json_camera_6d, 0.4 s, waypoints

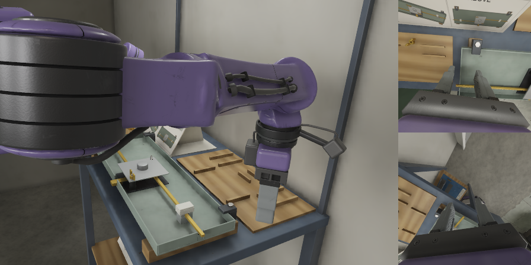R 117 127 552, -5 93 36, -27 34 -90, 49. L -235 -51 1107, -5 93 36, 39 35 -85, 47. Base. Camera 483, 5 -93 -36
{"right": {"position": [0.117, 0.127, 0.552], "rotation": [0.961, 0.143, -0.237, -0.272, 0.339, -0.901], "gripper": 0.049}, "left": {"position": [-0.235, -0.051, 1.107], "rotation": [0.920, -0.098, 0.379, 0.389, 0.345, -0.854], "gripper": 0.047}, "base": [0.000, 0.000, 0.000]}

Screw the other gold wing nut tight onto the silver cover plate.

{"right": {"position": [0.117, 0.127, 0.552], "rotation": [0.961, 0.142, -0.237, -0.272, 0.338, -0.901], "gripper": 0.049}, "left": {"position": [-0.262, -0.082, 1.233], "rotation": [0.557, -0.276, 0.784, 0.829, 0.238, -0.505], "gripper": 0.047}, "base": [0.000, 0.000, 0.000]}
